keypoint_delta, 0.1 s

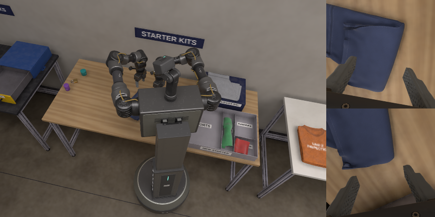R 30 1466 1234, -3 100 -5, 53 6 85, 72. L -121 1465 1306, -3 100 -5, 53 6 85, 76. Base. Camera 1681, 4 81 58, 100 -5 0

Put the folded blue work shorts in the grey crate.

R501547505501499501496501493 L503548513495500492502499502 B500500500
